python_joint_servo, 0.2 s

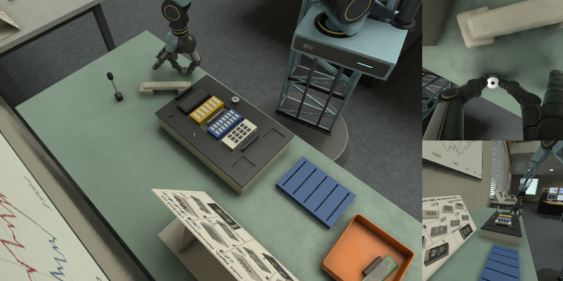R joints 41 36 -20 117 23 30 -2, 373 -482 28, 0 0 -100, 27 -96 0, 20, tips 0 -22 175, 30 118 163, 0 21 178, -30 123 159. Torso joints 481. Base. Camera 1115 102 899, -46 -30 -84, -50 87 -3
arm.servo_j([0.711, 0.624, -0.346, 2.049, 0.401, 0.530, -0.042])
arm.gripper.move(0.020)
arm.move_thumb(0.000, -0.022, 0.175)
arm.move_index(0.030, 0.118, 0.163)
arm.move_middle(0.000, 0.021, 0.178)
arm.move_ring(-0.030, 0.123, 0.159)
torso.move(0.481)
base.move(0.000, 0.000, 0.000)

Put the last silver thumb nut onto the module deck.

arm.servo_j([0.687, 0.574, -0.374, 2.047, 0.369, 0.581, -0.023])
arm.gripper.move(0.005)
arm.move_thumb(0.000, -0.011, 0.172)
arm.move_index(0.030, 0.117, 0.163)
arm.move_middle(0.000, 0.003, 0.171)
arm.move_ring(-0.030, 0.122, 0.159)
